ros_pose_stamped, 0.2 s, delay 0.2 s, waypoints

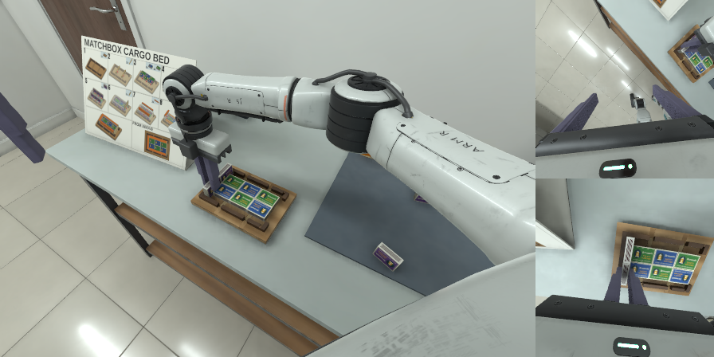R 577 -50 54, -1 0 -100, -79 -61 1, 14. L 492 239 307, 0 0 -100, 0 -100 0, 128. Base. Head -22 48. Camera 143 -29 529, 62 -25 -74, -37 -93 0
right_pose: {position: {x: 0.5775, y: -0.0503, z: 0.0535}, orientation: {x: 0.897, y: -0.442, z: -0.002, w: 0.002}}
right_gripper: {position: 0.0143}
left_pose: {position: {x: 0.4916, y: 0.2389, z: 0.3067}, orientation: {x: 1.000, y: 0.001, z: 0.000, w: 0.001}}
left_gripper: {position: 0.1280}
base: {forward: 0.0000, left: 0.0000, turn_left: 0.000}
head: {pan: -0.384, tilt: 0.839}

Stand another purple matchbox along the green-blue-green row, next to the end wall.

right_pose: {position: {x: 0.5775, y: -0.0503, z: 0.0575}, orientation: {x: 0.899, y: -0.437, z: -0.002, w: -0.003}}
right_gripper: {position: 0.0193}
left_pose: {position: {x: 0.4913, y: 0.2391, z: 0.3065}, orientation: {x: 1.000, y: 0.001, z: 0.000, w: 0.001}}
base: {forward: 0.0000, left: 0.0001, turn_left: 0.000}
head: {pan: -0.386, tilt: 0.840}
